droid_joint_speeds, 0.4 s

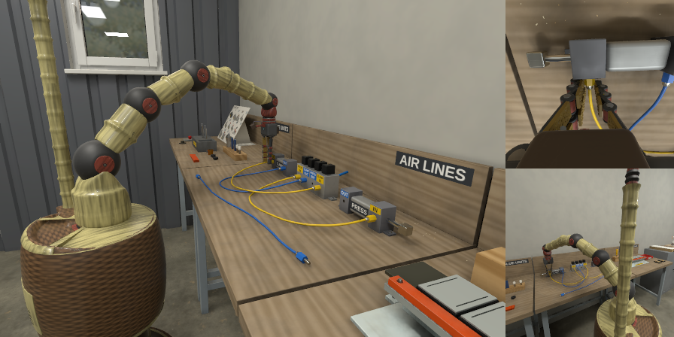R joints -3 44 10 55 0 70 26, 801 42 48, 0 0 -100, -39 -92 0, 16. Torso joints 56. Base. Camera -179 -942 365, 64 72 -25, 75 -67 0

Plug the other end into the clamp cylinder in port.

[0.00, 0.01, 0.00, -0.01, 0.00, 0.01, 0.00, 0.77, 0.000, 0.000, 0.000, 0.000]
